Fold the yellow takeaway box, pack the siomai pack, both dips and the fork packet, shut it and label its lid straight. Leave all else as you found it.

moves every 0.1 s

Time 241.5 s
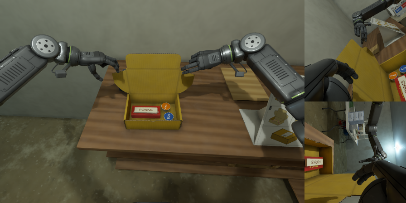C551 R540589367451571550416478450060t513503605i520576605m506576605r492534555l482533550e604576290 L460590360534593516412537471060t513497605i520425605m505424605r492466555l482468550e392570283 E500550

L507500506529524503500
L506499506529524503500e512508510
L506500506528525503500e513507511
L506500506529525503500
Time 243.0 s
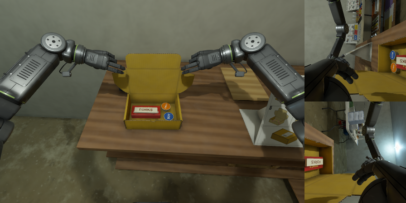C551 R540589367451571550416478450060t513503605i520576605m506576605r492534555l482533550e604576290 L465589366549571551416523549060t513497605i520425605m505424605r492466555l482468550e401576290 E500550

hold
hold
R493510505 L507510505
R488520511 L513520512500501500500
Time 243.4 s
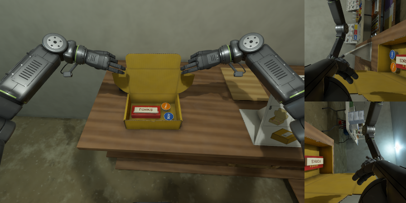C551 R539591368451571550416478450060t513503605i520576605m506576605r492534555l482533550e603576291 L466591368549571551416523549060t513497605i520425605m505424605r492466555l482468550e401577290 E500550

R485525516497500500500e478504515 L516525518497501500500
R488522518494501500500 L514522520494501500500
R492516519489501500500 L509515520489500501500e529488524
R496510517486502500500 L505509517486498501500e527483524
